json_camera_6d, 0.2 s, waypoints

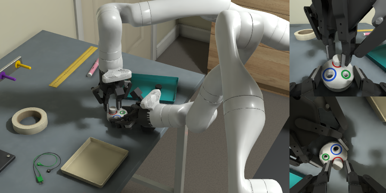R -106 25 1589, 0 81 59, -93 21 -29, 31. L -80 60 1593, -79 0 61, 53 -50 69, 69. Camera 1813, 0 -81 -59
{"right": {"position": [-0.106, 0.025, 1.589], "rotation": [0.359, 0.549, -0.755, -0.933, 0.208, -0.293], "gripper": 0.031}, "left": {"position": [-0.080, 0.060, 1.593], "rotation": [-0.306, -0.866, -0.395, 0.527, -0.500, 0.687], "gripper": 0.069}}

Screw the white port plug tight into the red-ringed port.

{"right": {"position": [-0.106, 0.025, 1.589], "rotation": [0.318, 0.557, -0.767, -0.948, 0.184, -0.260], "gripper": 0.019}, "left": {"position": [-0.080, 0.060, 1.593], "rotation": [-0.308, -0.865, -0.396, 0.527, -0.502, 0.686], "gripper": 0.060}}
